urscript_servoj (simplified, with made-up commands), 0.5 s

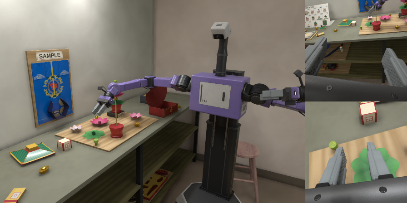R joints 129 97 50 90 86 42 -22, 571 -586 970, 81 4 -59, 3 -100 -4, 37. L joints 149 102 56 106 3 -87 126, 427 335 1200, 29 -94 -15, -91 -23 -35, 94. Torso joints 709. Camera 1512 511 1446, -78 -56 -27, -58 81 2
right: servoj([2.2594, 1.6877, 0.8654, 1.5717, 1.5050, 0.7281, -0.3876])
right: rq_move(155)
left: servoj([2.5995, 1.7865, 0.9854, 1.8499, 0.0458, -1.5211, 2.1932])
left: rq_move(0)
set_torso([0.709])

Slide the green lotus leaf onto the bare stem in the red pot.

right: servoj([2.1455, 1.5422, 0.6824, 1.4408, 1.6187, 0.4479, -0.2391])
left: servoj([2.5996, 1.7870, 0.9858, 1.8498, 0.0464, -1.5222, 2.1937])
